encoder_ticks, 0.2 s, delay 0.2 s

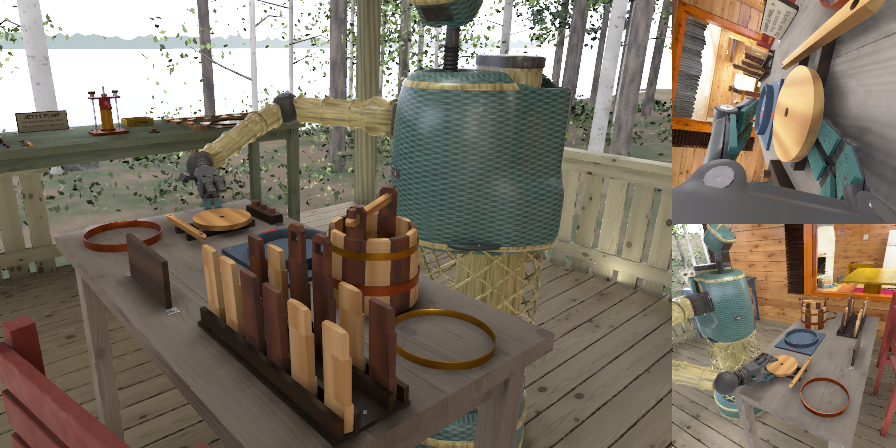R joints 93 51 71 101 -8 -49 -9, 711 -65 837, -17 95 -26, 5 -26 -96, 74. Torso joints 481. Base. Camera 734 1447 1271, -23 -92 -32, -97 24 1
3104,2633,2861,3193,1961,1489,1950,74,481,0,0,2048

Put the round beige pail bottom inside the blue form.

3104,2633,2861,3193,1962,1489,1950,0,481,0,0,2048
